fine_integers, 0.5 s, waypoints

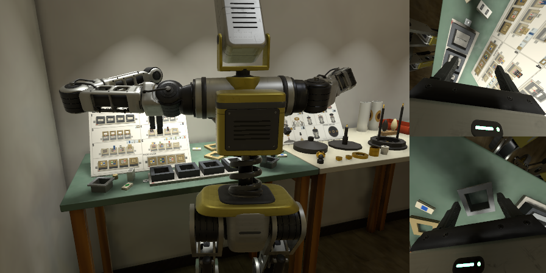R 309 -161 42, 0 0 -100, -78 63 0, 84. L 260 311 192, 0 0 -100, 89 46 0, 84. Base. Camera -763 123 429, 97 -1 -26, -1 -100 -2
30940,-16096,4230,13520,-28342,61,8377,25999,31113,19165,16309,26848,4,8400,0,0,0

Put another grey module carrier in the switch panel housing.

30947,-16103,4128,13534,-28372,-65,5777,25996,31114,19163,16307,26848,2,8400,1,1,0
